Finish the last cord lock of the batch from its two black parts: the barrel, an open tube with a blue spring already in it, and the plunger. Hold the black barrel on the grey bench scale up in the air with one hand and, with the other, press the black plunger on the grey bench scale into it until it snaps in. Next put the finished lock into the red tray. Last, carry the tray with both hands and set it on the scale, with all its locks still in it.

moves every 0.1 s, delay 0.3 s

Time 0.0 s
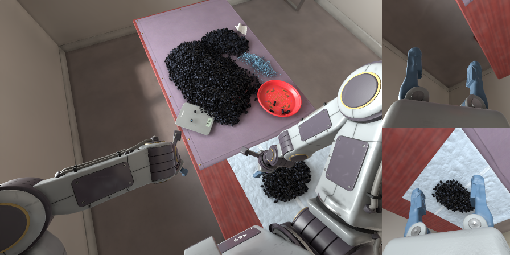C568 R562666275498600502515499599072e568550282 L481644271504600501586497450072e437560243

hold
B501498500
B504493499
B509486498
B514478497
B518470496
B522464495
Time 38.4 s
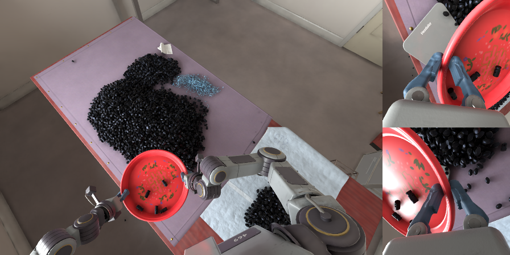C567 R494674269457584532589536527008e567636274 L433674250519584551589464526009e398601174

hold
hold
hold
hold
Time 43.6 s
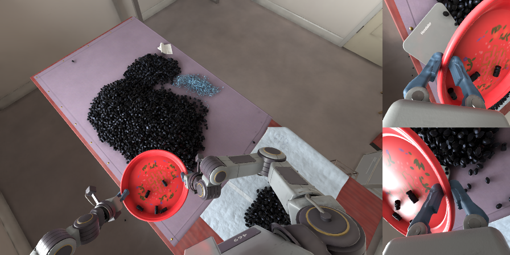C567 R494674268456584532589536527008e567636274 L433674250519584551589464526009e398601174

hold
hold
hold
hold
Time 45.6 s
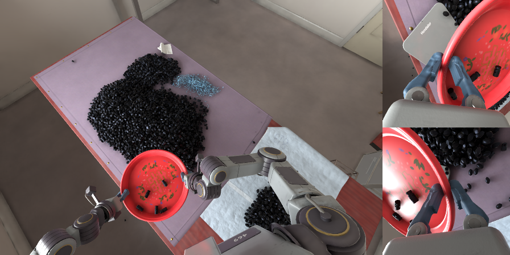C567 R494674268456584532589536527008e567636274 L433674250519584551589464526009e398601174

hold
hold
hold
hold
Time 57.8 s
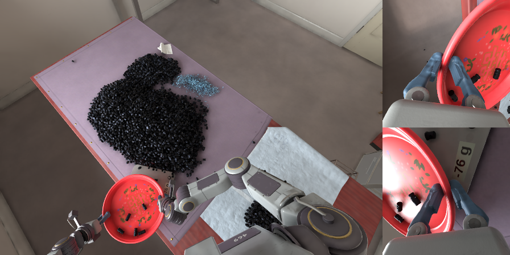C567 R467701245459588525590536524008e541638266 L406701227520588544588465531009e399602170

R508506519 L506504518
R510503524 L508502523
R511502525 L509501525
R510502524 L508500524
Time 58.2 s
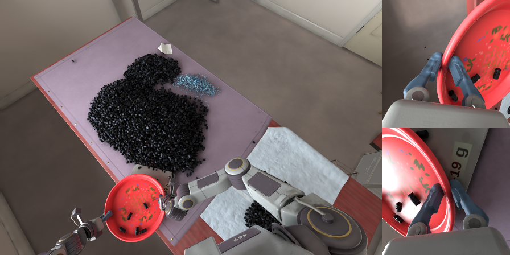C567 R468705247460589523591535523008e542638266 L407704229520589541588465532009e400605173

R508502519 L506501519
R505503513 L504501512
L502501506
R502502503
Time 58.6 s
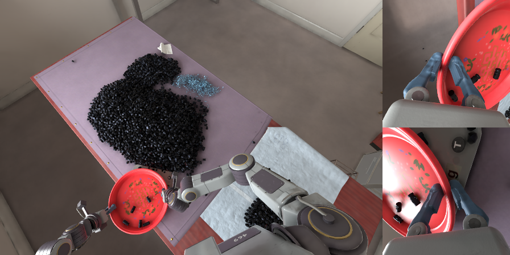C567 R470705255460589522591535523008e546637270 L410705236520589541588465532009e400609176

L500500501
hold
hold
hold
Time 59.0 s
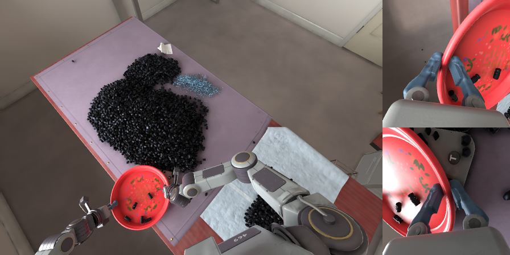C567 R471706257460589522591535523008e547636270 L411705238520589541588465532009e400609177

hold
hold
R500500500500500499500
hold
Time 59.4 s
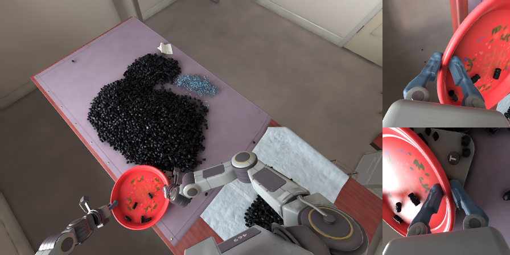C567 R471706257460589522591535523008e547636271 L411705238520589541588465532009e400609177

hold
hold
R500500500500500499515 L500500501500499501514
R500500501500500500500 L500500501500500500500
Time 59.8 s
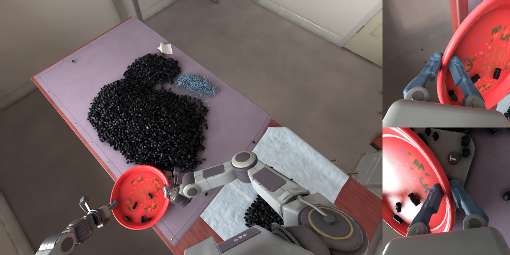C567 R471706257460589522591535523008e547636271 L411705238520589541588465532009e400609177

hold
hold
R500500500 L500501500
hold
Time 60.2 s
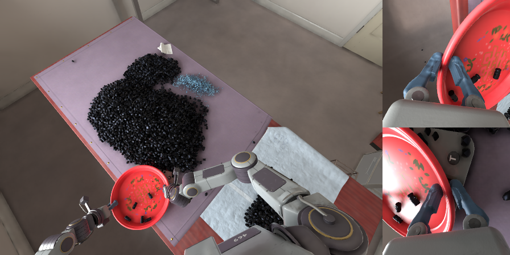C567 R471706257460589522591535523019e547636271 L411705238520589541588465532011e400609177

hold
R502498499 L500497499
R504494499500500499500 L499493497
R508486497 L497485494
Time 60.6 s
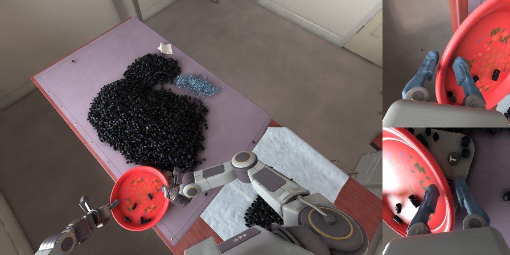C567 R471706257460589522591535523024e547636270 L411705238520589541588465532023e400610177

R510477495 L495476490
R511468490 L496467486
R510459487500500500512 L498459484500500499513
R509453482e513523471 L502453481
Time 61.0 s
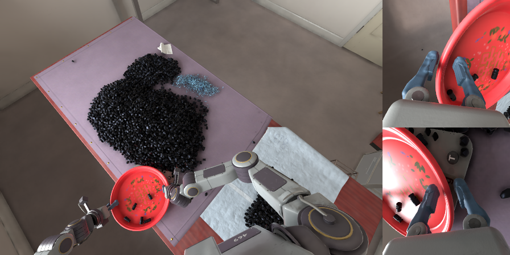C567 R473703257461589522591534523024e549636271 L410703237520589541588465532023e399606175

R508450479e512535446 L504450478
R508455480e507537433 L506455477
R507465484e504529433 L506465479
R506478490 L505477486
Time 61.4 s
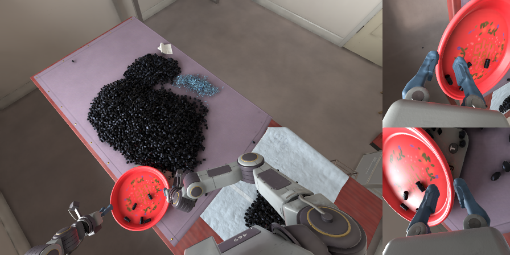C567 R476691252460589521591535524026e553642265 L410690233520589541588465532025e399595168

L503487493
R502495498501501499500
hold
hold
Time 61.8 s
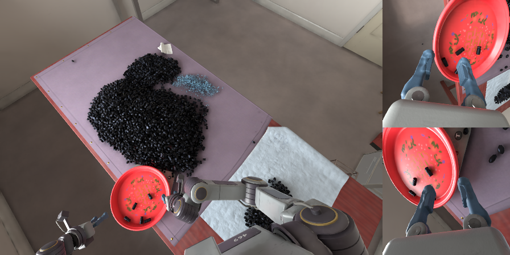C567 R478680247460589521591535524036e555649248 L411679226520589541588465533036e400586163

hold
hold
hold
hold
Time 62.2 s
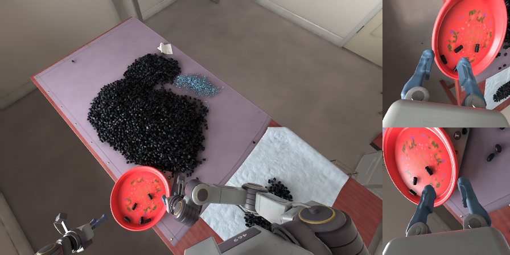C567 R478679246461589522591534523036e554650246 L412679226521589541588465532036e400585162

hold
hold
hold
hold
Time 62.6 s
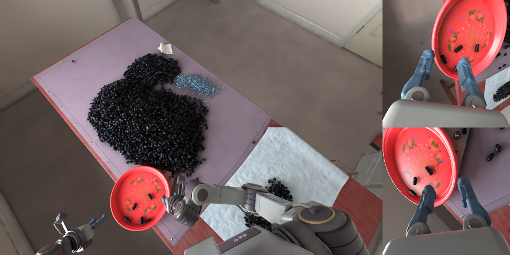C567 R478679246461589522591534523036e554650246 L411679226521589541588465532036e400585162

hold
hold
hold
hold
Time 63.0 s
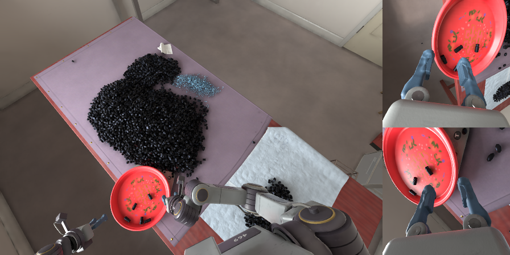C567 R478679246461589522591534523036e554650246 L412679226521589541588465532036e400585162

hold
hold
hold
hold
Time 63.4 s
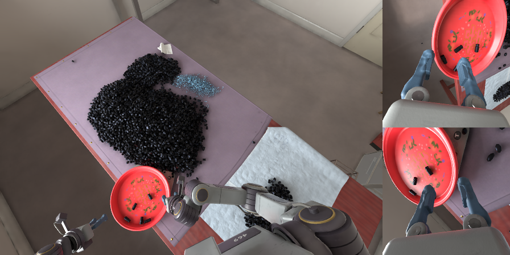C567 R478679246461589522591534523036e554650246 L412679226521589541588465532036e400585162

hold
hold
hold
hold
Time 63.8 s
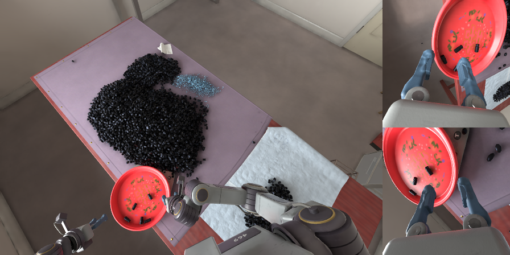C567 R478679246461589522591534523036e554650246 L412679226521589541588465532036e400585162

done
